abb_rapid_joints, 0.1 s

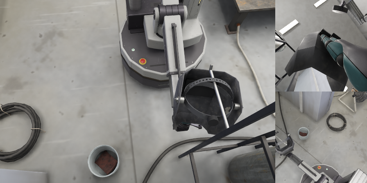R joints 2 72 157 -3 110 -8, 683 2 537, 58 -6 81, -80 15 58, 26, tips 55 104 75, 27 140 92, 4 150 97, -17 142 92, -39 120 82. Torso joints 12. Camera 900 -301 1433, -39 6 -92, 12 99 1
MoveAbsJ [1.7,71.5,156.9,-2.5,109.6,-8.2], vmax, fine, tool0;
g_MoveTo 26.4;
Set_thumb [55.2,103.5,74.7];
Set_index [26.7,139.9,92.3];
Set_middle [4.5,150.0,96.9];
Set_ring [-17.1,141.6,92.1];
Set_little [-39.4,120.1,81.6];
Set_torso [11.6];

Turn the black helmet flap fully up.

MoveAbsJ [1.7,71.8,150.2,-2.7,109.4,-8.1], vmax, fine, tool0;
g_MoveTo 26.3;
Set_thumb [55.7,104.2,74.6];
Set_index [26.8,139.5,92.5];
Set_middle [4.5,148.0,98.9];
Set_ring [-17.2,141.0,92.8];
Set_little [-39.3,120.0,81.4];
